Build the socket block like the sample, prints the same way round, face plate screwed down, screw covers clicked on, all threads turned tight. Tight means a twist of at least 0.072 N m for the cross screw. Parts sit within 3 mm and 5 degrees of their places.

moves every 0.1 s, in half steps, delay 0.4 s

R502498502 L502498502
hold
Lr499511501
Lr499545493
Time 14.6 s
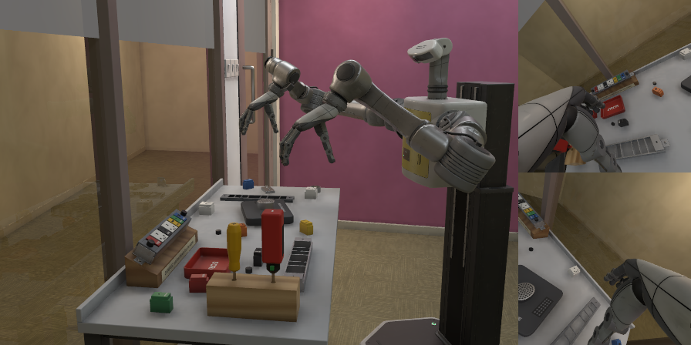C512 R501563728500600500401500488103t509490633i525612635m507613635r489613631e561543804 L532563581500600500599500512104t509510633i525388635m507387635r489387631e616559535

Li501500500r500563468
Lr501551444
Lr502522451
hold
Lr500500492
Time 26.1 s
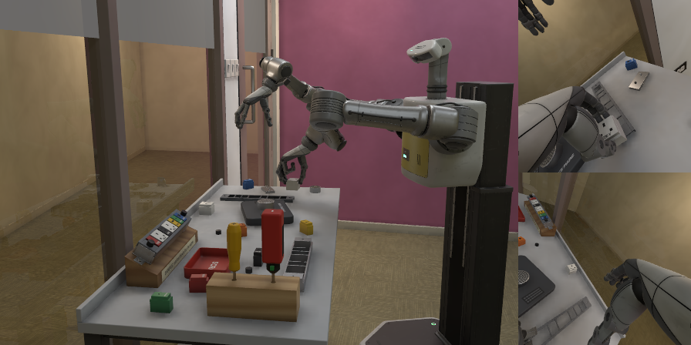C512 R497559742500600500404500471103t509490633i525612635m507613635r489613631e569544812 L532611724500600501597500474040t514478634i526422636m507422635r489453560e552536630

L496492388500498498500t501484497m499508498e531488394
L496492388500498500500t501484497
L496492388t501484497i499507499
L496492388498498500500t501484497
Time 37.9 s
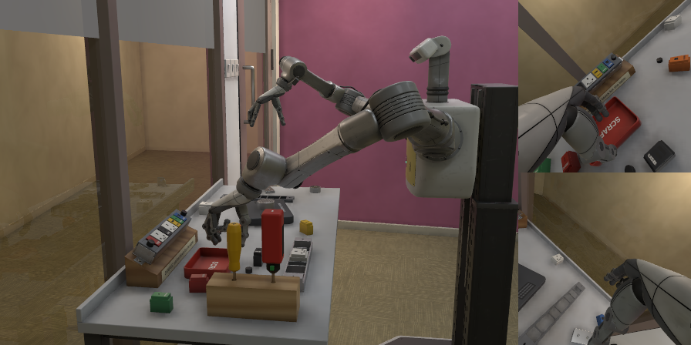C512 R509559750500600500400500500103t509490633i525612635m507613635r489613631e598544797 L478613564501600500594500467054t513484634i526415635m507414635r489457571e573527515

L462496428498478502500
L472498447498484502500
L487496471
L497496490498496500500
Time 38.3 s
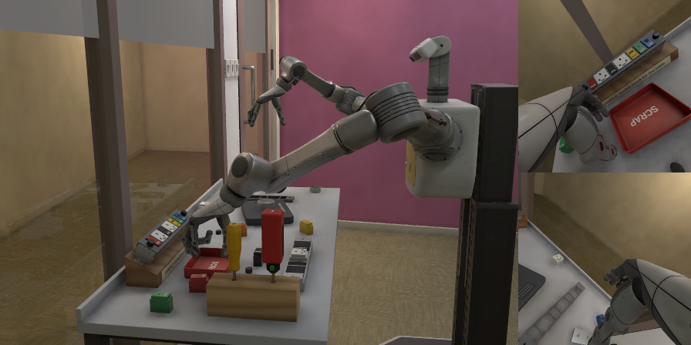C512 R509559750500600500400500500103t509490633i525612635m507613635r489613631e598544797 L467613544501600501599499487054t513484634i526415635m507414635r489456571e571527515

hold
hold
hold
hold
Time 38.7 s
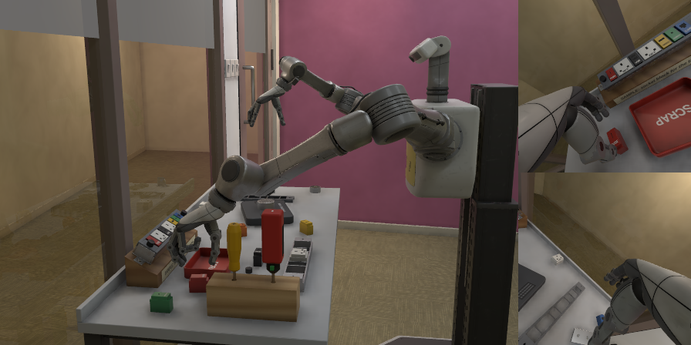C512 R509559750500600500400500500103t509490633i525612635m507613635r489613631e598544797 L462613534500600501600500496054t513484634i526415635m507414635r489456571e569528517

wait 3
L506510495500496502500
L507524491500492502500
L507532491
L504534498
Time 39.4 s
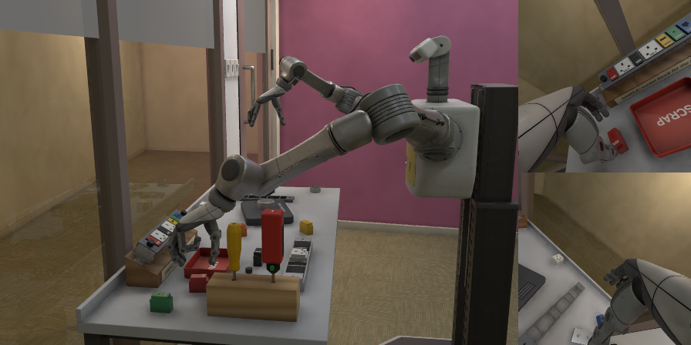C512 R509559750500600500400500500103t509490633i525612635m507613635r489613631e598544797 L462613534500600500600500497054t513484634i526415635m507414635r489457571e569528517

L502534500500498500500
L502530502
L502518502
hold
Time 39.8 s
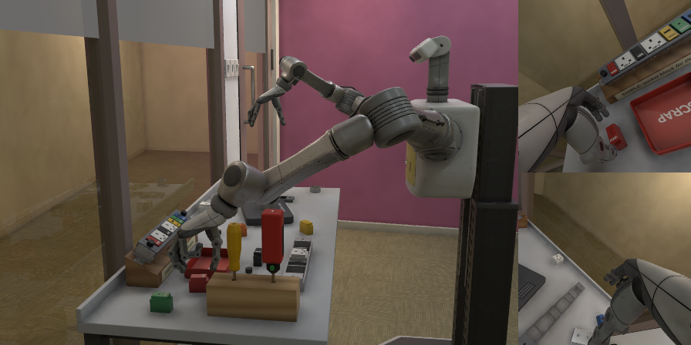C512 R509559750500600500400500500103t509490633i525612635m507613635r489613631e598544797 L463617533500600500600500500054t513484634i526415635m507414635r489457571e568530516

hold
Lt500498500i500502500m500501500
Lt501495500i500505500m500505500
Lm500508500
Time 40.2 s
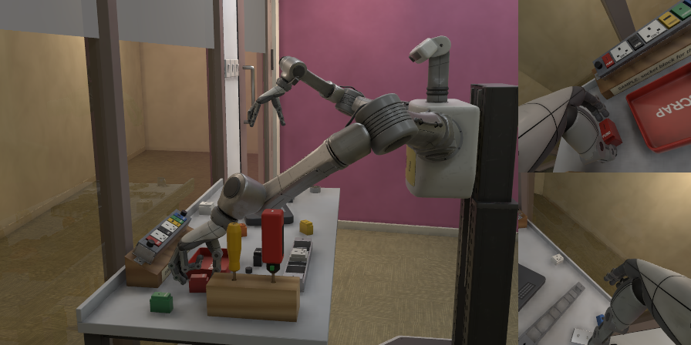C512 R509559750500600500400500500103t509490633i525612635m507613635r489613631e598544797 L463624533500600500600500501054t513484634i526415635m507414635r489457571e567533517

Lt501496500i500505500m500504500
Lt501496500i500504500m500504500
Lt500501500i500504500m500499500
Lt500491499m500504499r500500499
Lt502480495i499508498m500509497r500500497
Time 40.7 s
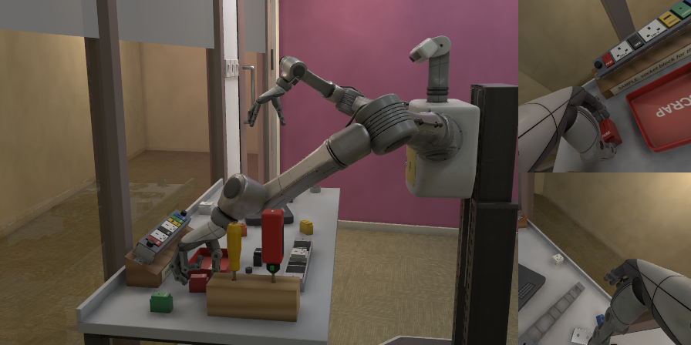C512 R509559750500600500400500500103t509490633i525612635m507613635r489613631e598544797 L463624533500600500600500501045t514480634i526419635m507419635r489457571e567533517

Lt502471492i498512497m499513496
Lt502474493r500500497
Lt502475494i499514497m499514496r500500497
Lt502476494r500500497
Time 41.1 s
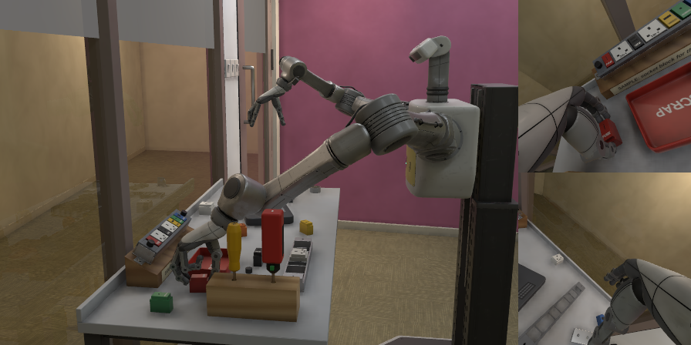C512 R509559750500600500400500500103t509490633i525612635m507613635r489613631e598544797 L463624533500600500600500501043t514480634i526422635m507420635r489456571e567533517

Lt501477494i499513497m500513496r500500497
L504494502t501479495i499511498m500511497r500499497
L510474501t501480495i499510498m500510497r500499497
L520454502500502500500t501481496m500510498r500499497
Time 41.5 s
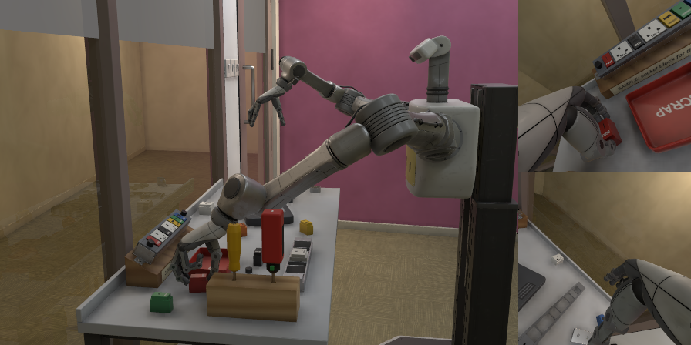C512 R509559750500600500400500500103t509490633i525612635m507613635r489613631e598544797 L463624533500600500600500501040t514477634i525421635m506421635r489456567e567533517

L549446507500506500500t501481496r500499498
L575450510500508500500t501482496r500499499
L594456510500508500500t501482496i499509498m500509497r500498499
L600462512502510500500t501482496
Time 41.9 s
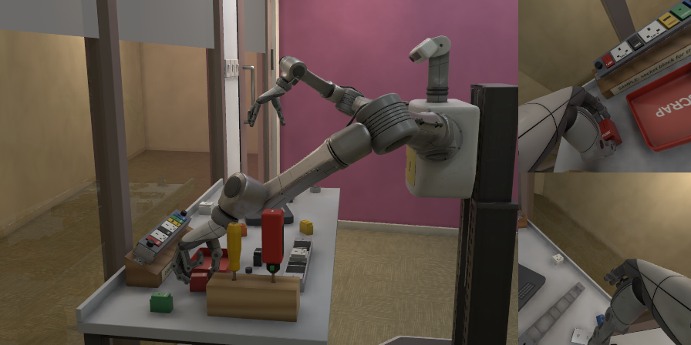C512 R509559750500600500400500500103t509490633i525612635m507613635r489613631e598544797 L463622533500600500600500501040t514477634i526422635m507421635r489456563e568533516

L604468511502510500500t501482496
L604470513500510498500t501482497
L606474513500512498500t501482497
L606480513502512498500t501482497
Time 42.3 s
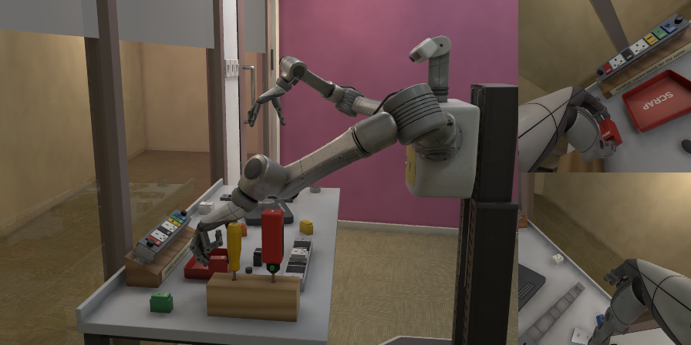C512 R509559750500600500400500500103t509490633i525612635m507613635r489613631e598544797 L477612534499600500600501496040t514478634i526422635m507421635r489454561e582527510

L602498512502510498500t501482496e585504489
L594518510502510498500t501482496i499508499
L570532511t501482496m499508498
L545536505500504498500t501482496
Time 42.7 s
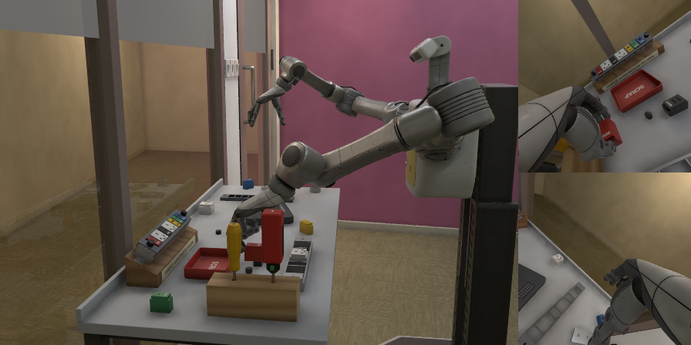C512 R509559750500600500400500500103t509490633i525612635m507613635r489613631e598544797 L498606537499600499599501489040t514478634i526422635m507422635r489453560e603525505

L521522504t501483496
Lt501483496
Lt500484497
Lt500484497
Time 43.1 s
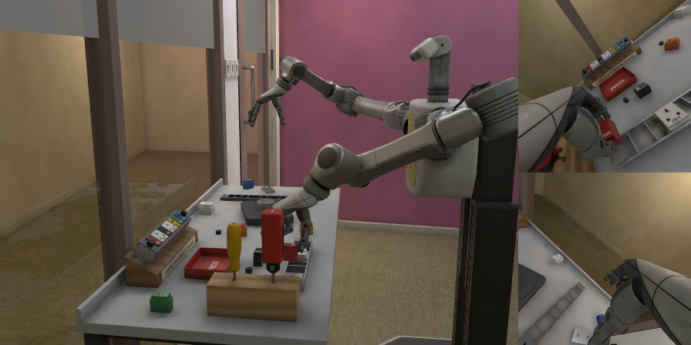C512 R509559750500600500400500500103t509490633i525612635m507613635r489613631e598544797 L517608539499600500598501483040t514478634i526422635m507422635r489453560e619525503

Lt500484497
Lt500483497
Lt500483497
Lt500483497
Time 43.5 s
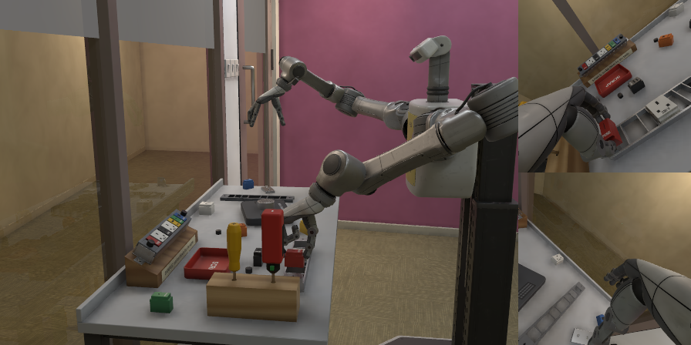C512 R509559750500600500400500500103t509490633i525612635m507613635r489613631e598544797 L520611539500600500598500482040t514478634i526422636m507421635r489453560e620525503

Lt500484497
L502500502t500484497m500508498
L500504502500498496500t500484497i499507499
L498508504497496492500t500484497
L499510506497496490500t500484497i499507498
L499510506497498492500t500485497
L500510504498498496500t500485497m500507498
L500510502t500484497i499508499m500508498
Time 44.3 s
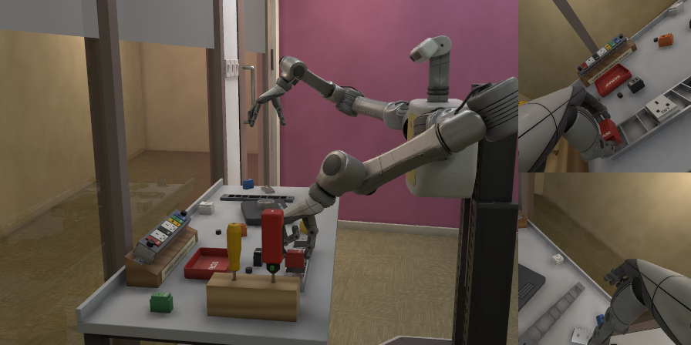C512 R509559750500600500400500500103t509490633i525612635m507613635r489613631e598544797 L519612539501600500598499482040t514478634i526422636m507421635r489453560e619525503

L502508498t500483497
L501506494t500482496
L502506496t500483496
L502506498t500484496
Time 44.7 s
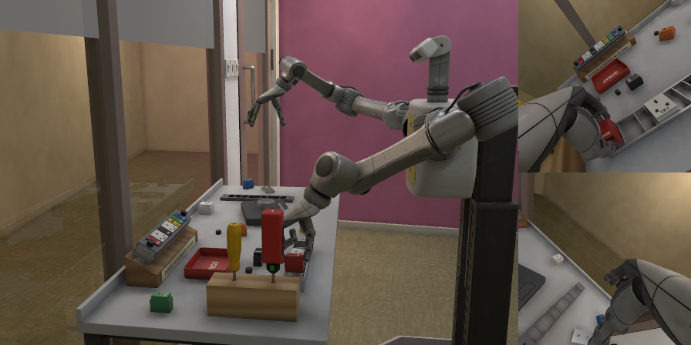C512 R509559750500600500400500500103t509490633i525612635m507613635r489613631e598544797 L519615540506600498599493485040t514478634i526422635m507421635r489453560e614525503

L502506500t500484497
L502504502t500484497
L500502502t500484497
Lt500484497
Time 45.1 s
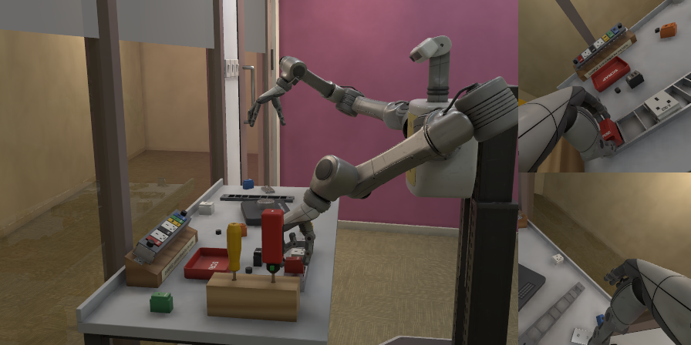C512 R509559750500600500400500500103t509490633i525612635m507613635r489613631e598544797 L519616539506600498599494485040t514478634i526422636m507421635r489453560e613525503

L498498500t500484497
Lt500484497
L500498502t500484497
Lt500484497
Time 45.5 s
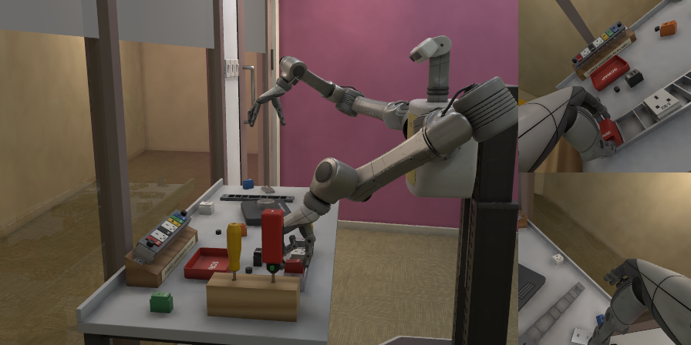C512 R509559750500600500400500500103t509490633i525612635m507613635r489613631e598544797 L519618539506600498599493485040t514478634i526422636m507421635r489453560e613525503

L502500500500500504500t500484497
L504502500501500508500t500484497
L506504499501500510500t500484497m499507498
L506508501501500508500t500484497i499507499
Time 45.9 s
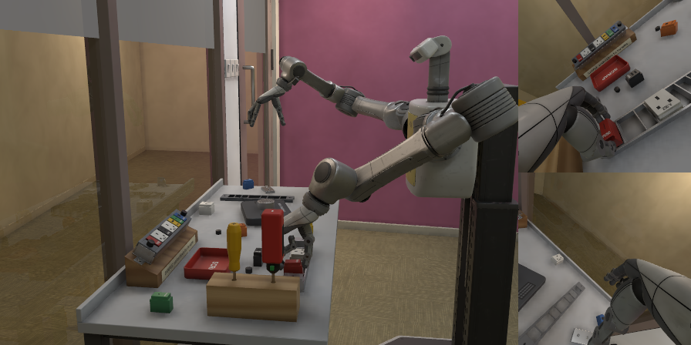C512 R509559750500600500400500500103t509490633i525612635m507613635r489613631e598544797 L518618539506600498599493485040t514478634i526422636m507422635r489453560e612525503

L506510501503500506500t500484497
L506510501502500504500t500484497i499507498
L504510500t500484497
L502510502t500484497
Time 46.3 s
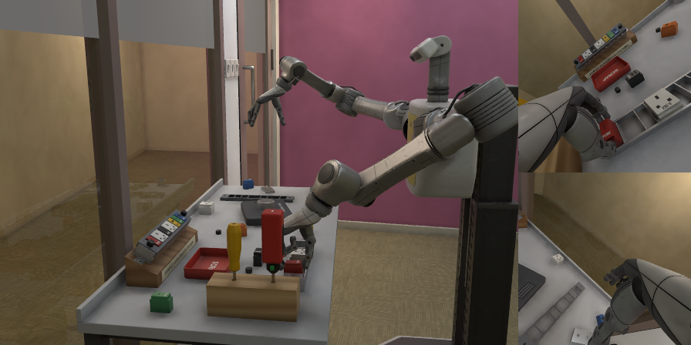C512 R509559750500600500400500500103t509490633i525612635m507613635r489613631e598544797 L519619539502600498599498485040t514478634i526423636m507422635r489453560e613526503

L502508502t500483497
L502504500t500482496m500508497
L502502500t500482496i499508498
Lt500482496
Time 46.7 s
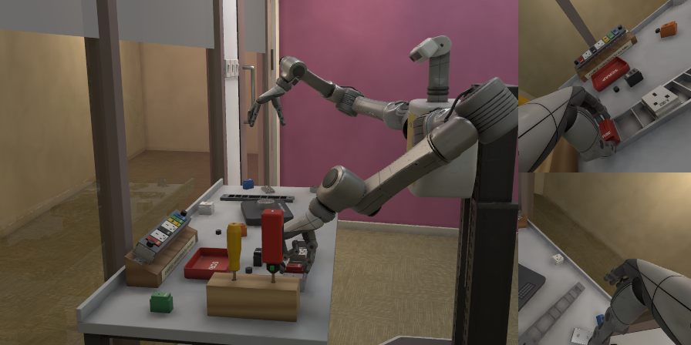C512 R509559750500600500400500500103t509490633i525612635m507613635r489613631e598544797 L519621540499600499599501485040t514478634i525422635m507422635r489453560e614526503

Lt500481496m500509498
Lt500480496i499509499
Lt500484497i499507499m500508498
Lt500494499i500503499m500503499
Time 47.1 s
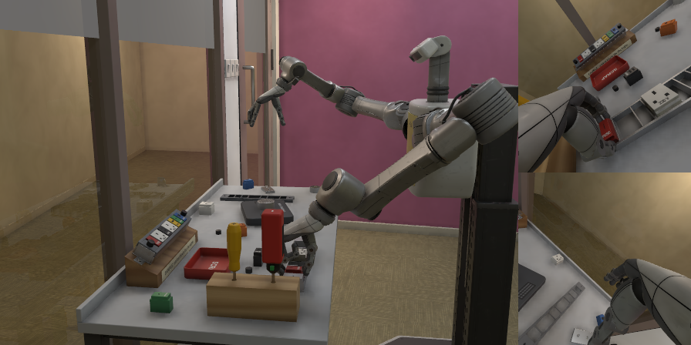C512 R509559750500600500400500500103t509490633i525612635m507613635r489613631e598544797 L519623540499600499599501485040t514478634i525422635m507422635r489453560e613526503

Lt500501500i500500499m499500500
Li500499500m500499500
Lt500501500m500499500
Li500499500m500499500
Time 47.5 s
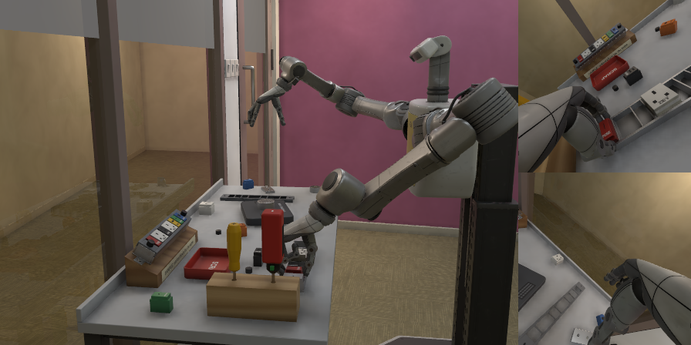C512 R509559750500600500400500500103t509490633i525612635m507613635r489613631e598544797 L519623540499600499599501485040t514478634i525422635m507421635r489453560e613526503

Lt500502500i500498500m500498500
Lt499505500i500495500m500495500r500501503
Lt499504500r500501505
Li500497500r500501506
